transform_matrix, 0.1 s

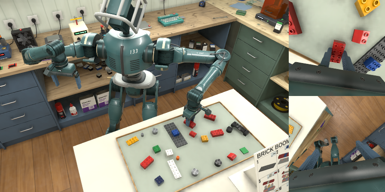R 345 -234 286, 0 0 -100, 0 -100 0, 110. L 264 404 25, 0 -1 -100, 83 -56 0, 30. Base. Camera 1065 306 958, -71 -15 -68, -18 98 -2
right matrix: 1.000 0.000 0.000 0.345 0.000 -1.000 0.000 -0.234 0.000 0.000 -1.000 0.286; gripper: 0.110
left matrix: 0.564 0.826 0.002 0.264 0.826 -0.563 -0.005 0.404 -0.003 0.005 -1.000 0.025; gripper: 0.030
base: 0.000 0.000 0.000

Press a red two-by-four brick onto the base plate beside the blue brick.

left matrix: 0.564 0.826 0.003 0.265 0.826 -0.564 -0.005 0.403 -0.003 0.005 -1.000 0.034; gripper: 0.021
